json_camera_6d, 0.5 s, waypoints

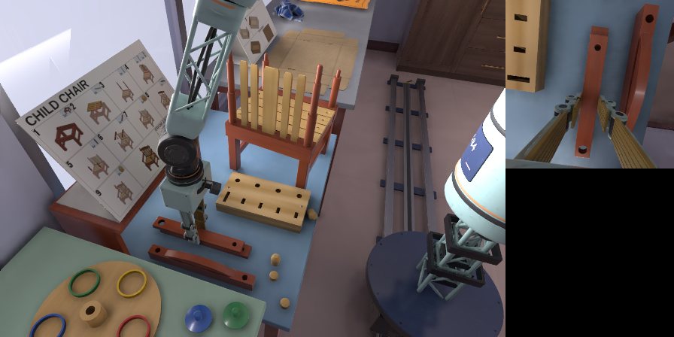R -164 183 928, -1 72 70, -32 66 -68, 37. Base. Camera 819, 0 -72 -70
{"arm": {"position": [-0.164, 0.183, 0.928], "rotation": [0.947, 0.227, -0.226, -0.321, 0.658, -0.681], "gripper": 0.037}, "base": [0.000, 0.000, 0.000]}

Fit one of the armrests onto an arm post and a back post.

{"arm": {"position": [-0.088, 0.041, 0.843], "rotation": [0.978, 0.148, -0.150, -0.211, 0.678, -0.704], "gripper": 0.026}, "base": [0.000, 0.000, 0.000]}
